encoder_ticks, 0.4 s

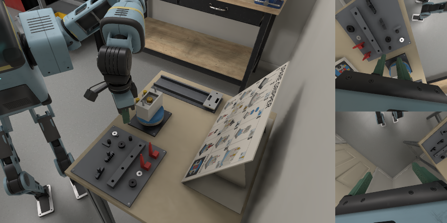R joints 159 18 -86 86 -54 107 -105, 429 -55 1186, 0 0 -100, 0 100 0, 110. L joints 16 120 18 119 -63 78 -61, 407 384 989, 0 1 -100, -100 10 1, 29. Torso joints 356. Base. Camera 904 254 1554, -59 34 -74, 47 88 3
3853,2254,1071,3025,1435,3263,850,110,2234,3418,2254,3404,1328,2934,1357,29,356,0,0,2048

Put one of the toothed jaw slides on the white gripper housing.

3855,2252,1072,3022,1436,3264,850,110,2034,3584,2331,3395,1351,2741,1843,29,354,0,0,2048
